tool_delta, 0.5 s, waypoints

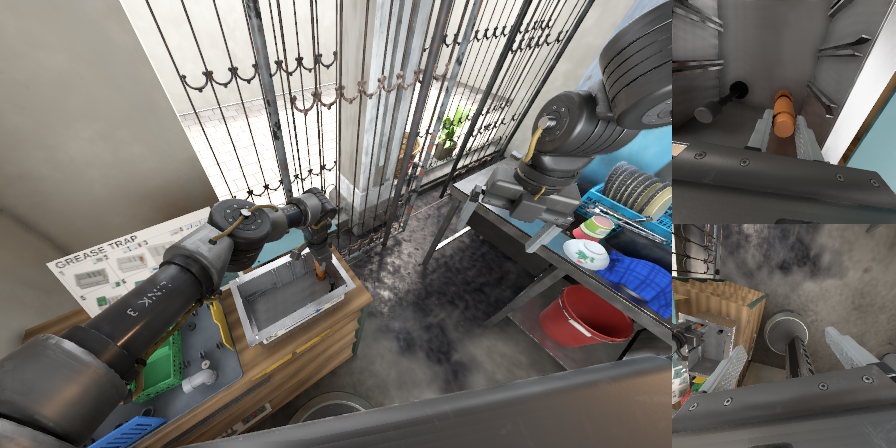R 301 336 280, 0 100 0, 89 0 -45, 110. L -58 696 444, 1 100 0, -51 0 86, 30. Base. Camera 799, 0 74 67, 100 0 0

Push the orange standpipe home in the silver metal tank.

R499500501500500500500 L499500523500500500470 B500500500
